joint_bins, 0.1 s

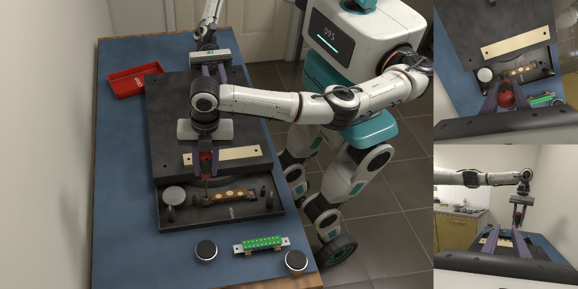R joints 92 58 -109 110 26 25 -124, 490 -28 226, 27 96 -5, 96 -27 0, 32. L joints 99 14 -89 40 -87 99 -88, 625 178 169, 0 0 -100, -91 42 0, 33. Torso joints 363. Base. Camera 901 807 1020, -30 -61 -74, -90 43 1

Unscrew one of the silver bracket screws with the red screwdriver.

128 128 128 128 128 128 128 64 128 128 129 129 128 128 92 37 128 128 128 128
